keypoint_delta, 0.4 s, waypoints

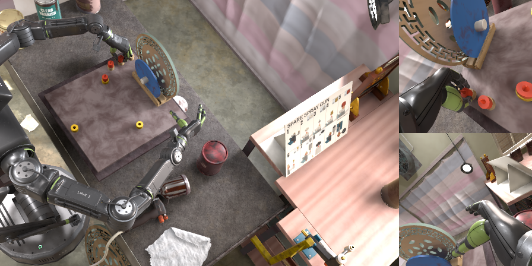R 180 1378 800, -22 24 95, 97 -9 24, 96, tips 15 -12 123, 21 106 124, 4 106 125, -13 107 122, -28 104 102. L -108 1543 1140, 0 100 0, -100 0 3, 18, tips 15 -32 124, 22 -64 125, 4 -66 125, -12 -61 122, -28 -63 110. Base. Camera 2452, 15 88 45, 99 -17 0

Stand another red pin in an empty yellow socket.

R500500500 L500482500516500500485500500t501488496i499508498m500505498r500499500l500500500 B500500500
